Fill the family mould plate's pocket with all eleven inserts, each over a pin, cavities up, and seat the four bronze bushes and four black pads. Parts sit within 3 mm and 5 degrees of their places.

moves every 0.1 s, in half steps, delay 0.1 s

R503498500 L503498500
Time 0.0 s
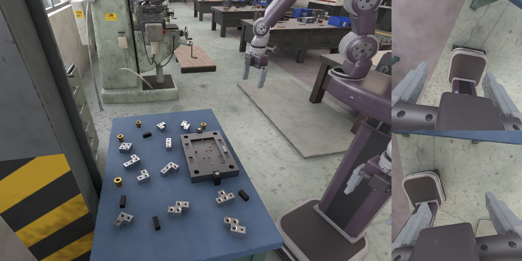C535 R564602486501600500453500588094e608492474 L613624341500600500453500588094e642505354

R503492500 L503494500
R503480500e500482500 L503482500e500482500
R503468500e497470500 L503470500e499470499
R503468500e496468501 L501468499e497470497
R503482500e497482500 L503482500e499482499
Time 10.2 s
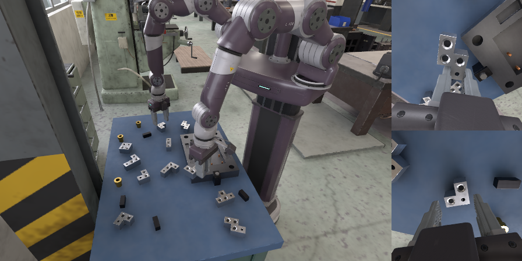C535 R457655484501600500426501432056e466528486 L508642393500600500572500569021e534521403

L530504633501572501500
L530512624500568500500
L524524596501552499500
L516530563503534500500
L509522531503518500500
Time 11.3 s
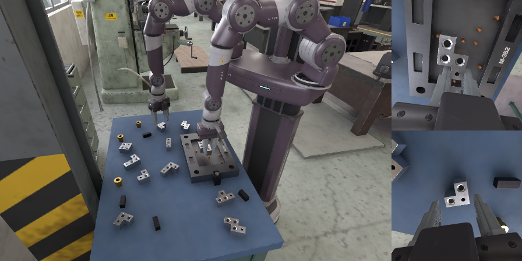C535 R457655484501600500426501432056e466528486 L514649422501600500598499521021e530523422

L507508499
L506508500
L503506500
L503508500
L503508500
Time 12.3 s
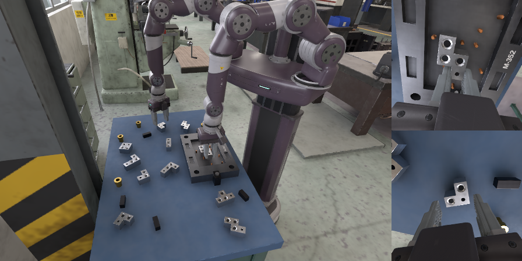C535 R457655484501600500426501432056e466528486 L515655421500600500598500521021e529529422

hold
R503508500 L503498500500500500510
R503518500500500503500 L503498500500500500505
R503522500 L503494500
R503520500 L503490500
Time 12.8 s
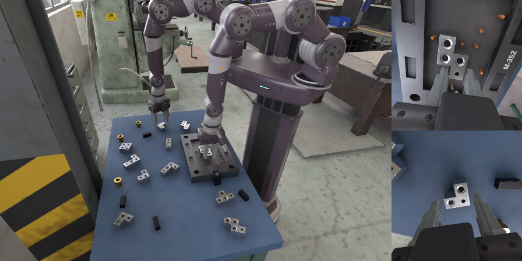C535 R457658484500600500426500432056e466531485 L515654421500600500598500521026e529528422

R503512500500500500500 L504476499500498500500
R504504499500500500460 L504462493500494500530
R501496499500500500460 L508458474500474500500
R503494500500500500460e510500501 L512466450500452500500e507480482
R501494499500500500490 L518482428500430500500e513484440
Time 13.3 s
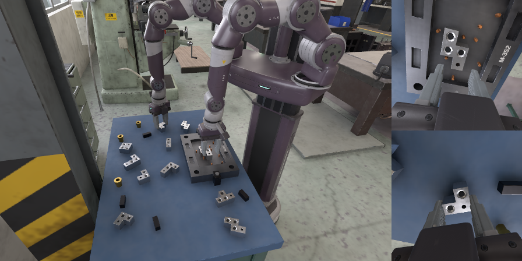C535 R457660484501600500426501432043e466533485 L516647418500600500594500534056e532521418

R503496500500500500490 L522492412501416501500e518494428
R503496500500500500490 L523498405500408500500e520500425
R504492499 L523500405500406500500e522504426
R511474491499508501500 L523500405500406500500
R525452480499522501500e531456483 L523498405500406500500
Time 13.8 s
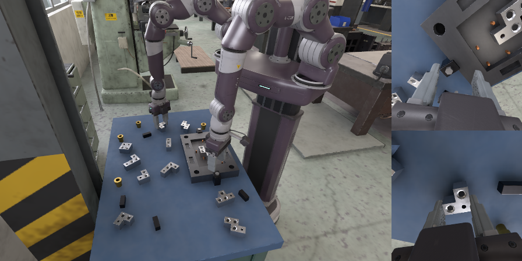C535 R458659483501600500426501433043e467531485 L521645395499600501543500590056e537520399

R553426454500544500500e562434465 L526500405499406499500
R580412430499566499500e588420449 L524498404499408499500
R598432414500580497500 L524498404499408499500
R604464408500588497500 L524500404500406500500
R602486407500590497500 L520500405499406499500
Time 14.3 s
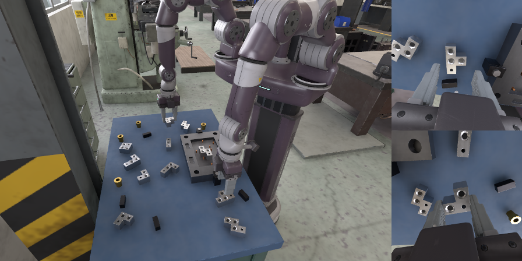C535 R476643468499600500402500479043e484516469 L526645370500600501460499592056e546523383

R602494407497590497500 L520504405499406499500
R605496407496590496500 L522518409497410500500
R608496407496590496500e591498430 L522536415497414500500
R606496405497590497500e588500427 L518544433497434500500
R605496407497590497500 L511540457499456499500
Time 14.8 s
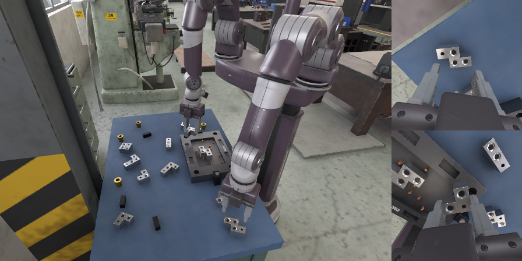C535 R502642444499600501418499558043e509515449 L531651347500600501406500535056e553533371

R602498410497588497500 L504524479499478501500
R597502418497582497500
R576514437497562497500 L501498501497500500500
R552522458497542497500e539526466
R525516480497522497500e529542579
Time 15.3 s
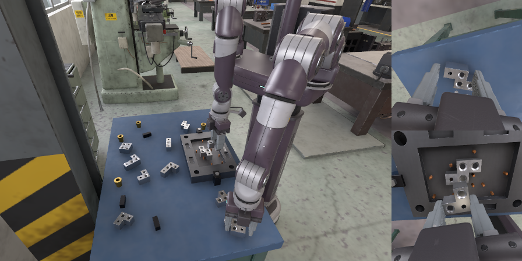C535 R525644424500600501473499596043e527518432 L532655342500600500402500521056e553537369

L497498503
hold
hold
hold
hold
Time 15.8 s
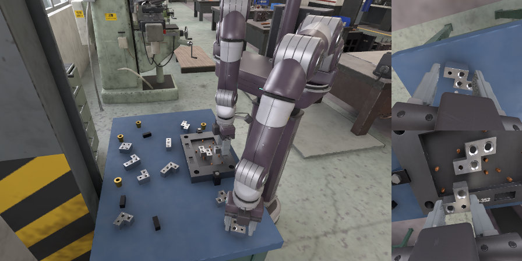C535 R527646423501600500479501598043e528522443 L532655343500600500402500521056e554537370

hold
hold
hold
L499496504
R499498504 L497496506
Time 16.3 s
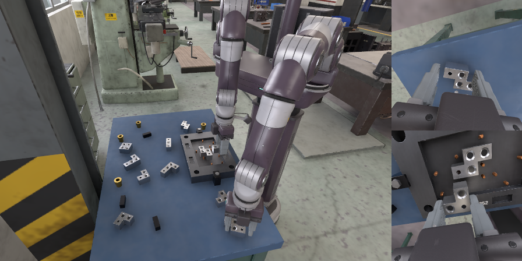C535 R526646422501600500479500598043e529522443 L532655342500600500402500521056e554537370

hold
hold
hold
R500500503
R500504503
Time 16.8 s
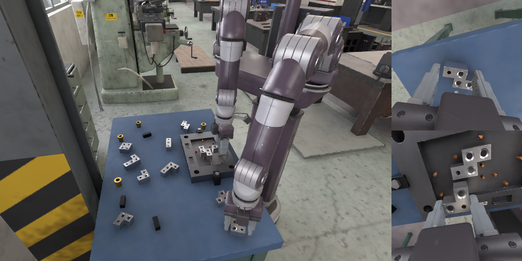C535 R526646423501600500479500598043e528522443 L531655343500600500402500521056e553537370

R500508503
R500508503
R500506503
R497506503
R497506503
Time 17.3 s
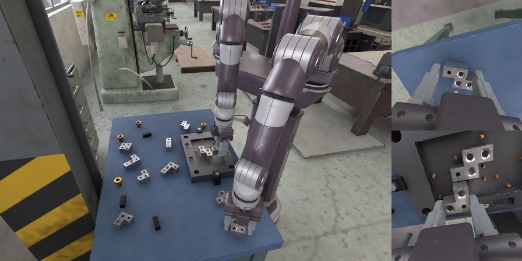C535 R526649423501600500479500598043e528524442 L531655343500600500402500521056e553537370

R497508503
R499508501
R499508501
R500506503
R500506503
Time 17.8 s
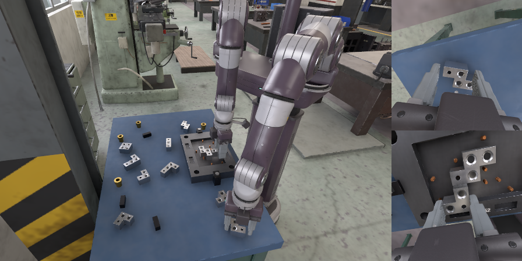C535 R526652423501600500479500598043e528527441 L531655343500600500402500521056e553537370

R501508501
R501508501
R500508503
R500508503
hold
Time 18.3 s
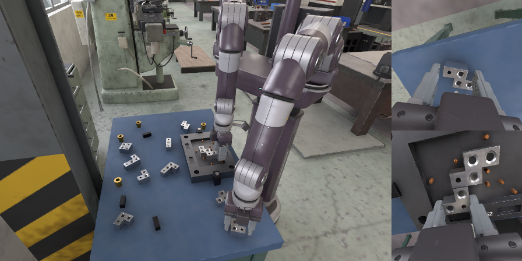C535 R526655423501600500479500598043e528530440 L531655343500600500402500521056e553537370

hold
R500500503500500500510 L501508501
R500500503500500500505 L503518500
R501496501 L501522501500502500500
R501490501 L500518500
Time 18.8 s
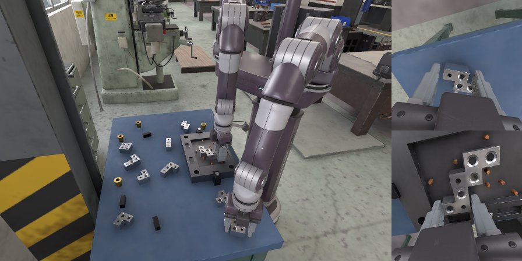C535 R526655422500600500479500598048e528529440 L532658342500600500402500522056e553540369

R497474503 L500510503
R489458503500498500508 L500502503499500501460
R459458502500492500500 L500496503499500501460
R428468502500486500500 L500496503500500500460
R393482501501480501500 L499494501500500500490
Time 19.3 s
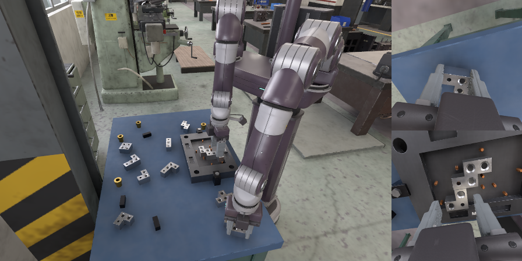C535 R518646422501600500474500596056e522522443 L532660343500600500402500522043e553542369

R368494500501478501500 L499494501500500500490
R360498500501476501500 L499496501500500500490
R360498500499474501500 L500492503
R360498500500474503500 L500476514500498500500
R360500503500476503500 L499458530500494500500
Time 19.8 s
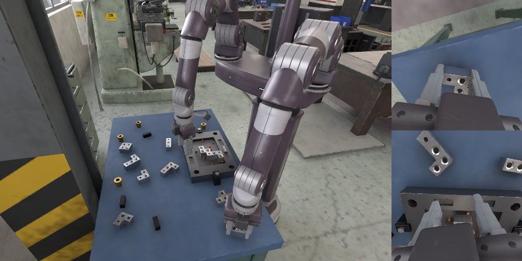C535 R483646421501600500453501588056e500526447 L532659343500600500402500522043e553540370

R360500503500476503500 L494432561500488500500
R359502502500474503500 L491416592500484500500
R361516502500474503500 L490428616501482499500
R371534503500478503500 L489456626504480499500
R401546501499482504500 L489480629504478499500
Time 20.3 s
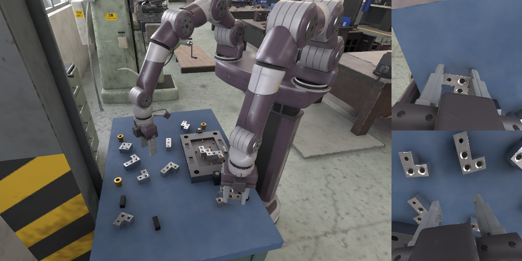C535 R447649421502600500435501576056e481540452 L529643367500600499400500507043e549520384

R435544501499488504500 L489492626503478500500
R469526500 L490498627501478501500
L492498629503478500500
L492500626503478500500
L491504615503480500500
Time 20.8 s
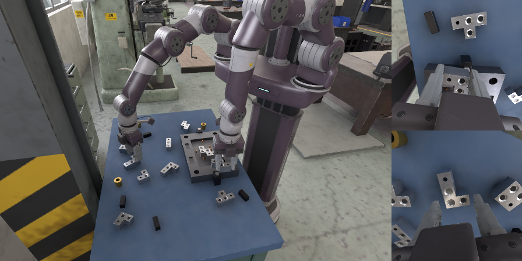C535 R438655421500600500431500572056e477549452 L526642399500600500401500487043e539516404

L493512585501484499500
L495518554501490499500
L496514524
hold
L500496503
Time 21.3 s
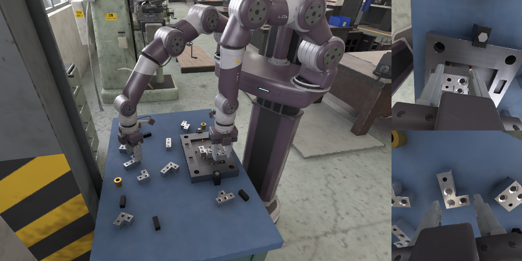C535 R438656421500600500431500572056e477549452 L525646412501600500402501479043e534520414

hold
L501496501
hold
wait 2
R504498499 L501496499
hold
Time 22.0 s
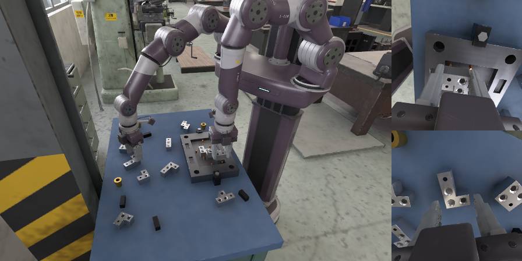C535 R438656421500600500431500572056e477549452 L525646412500600500402500479043e535520414

L501496499
hold
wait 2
R503496500 L501500501
L501504501
L501506501
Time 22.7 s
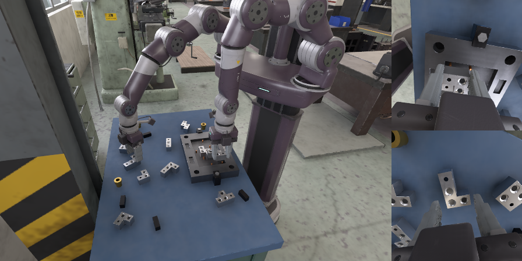C535 R438655421500600500431500572056e477549452 L525647412500600500402501479043e535520414

L500506500
L501504501
L501504501
L501506501
L503508503
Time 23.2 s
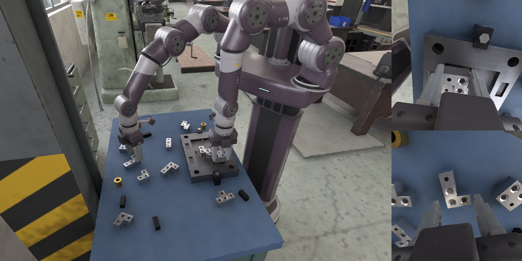C535 R438655421500600500431500572056e477549452 L525649412500600500402500479043e534523414

L500506503
L501506501
L503506500
L503506500
L503506500
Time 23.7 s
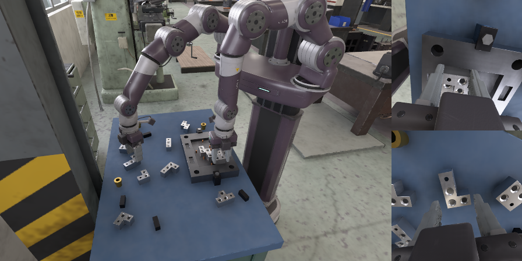C535 R438655421500600500431500572056e477549452 L525652412500600500402501479043e535526414

L500506500
L501508501
L501506501
hold
hold
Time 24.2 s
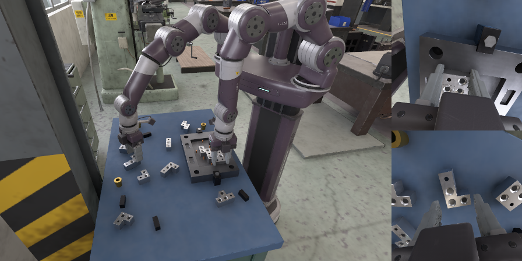C535 R438655421500600500431500572056e477549452 L525655412500600500402500479043e535528414

R500508503 L503500500500498500510
R500516506500498500500 L501498499500498500505
R501522504 L500496500
R501518501 L500490500
R503512503 L501476499
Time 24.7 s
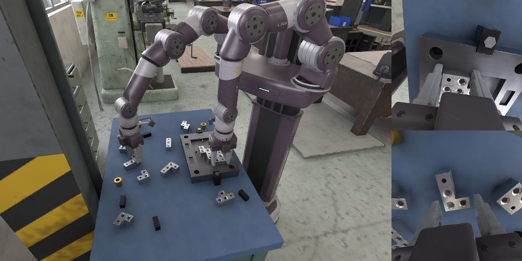C535 R438659421501600500430500572056e477553452 L525654412500600500402501479048e534527414

R501502501500500500460 L503462491500500500530
R503496500500500500460 L504464465500496500500
R501496499500500500460 L505474432500490500500
R501496499499500501490 L507486398500484500500
R501496499500500503490 L508498377500480500500
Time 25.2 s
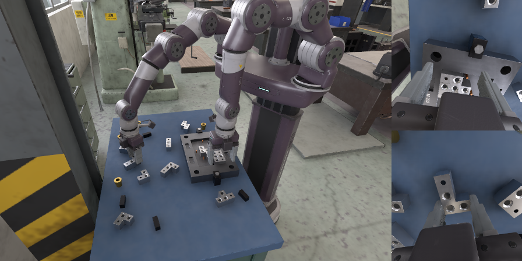C535 R438660421501600500430501572043e477554452 L525647402500600501403500474078e537520403

R503494500501500501490 L510514370499480501500
R504492501 L510528375497482500500
R513476504500496500500 L509536405497486500500
R528456511500488500500 L506536439497490500500
R560428519499476501500 L504522470e511532486
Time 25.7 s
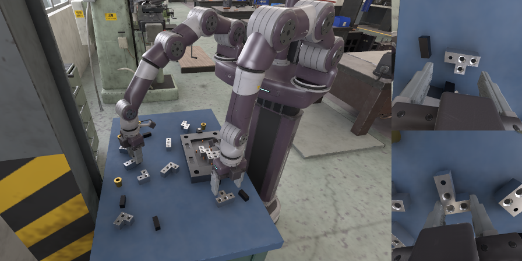C535 R440658422500600501429500570043e478548452 L526653373500600501409500459078e543529384

R592412531499464499500 L504508490
R615426540501454499500
R624458542501448499500
R625484541501448499500
R624494542503448497500
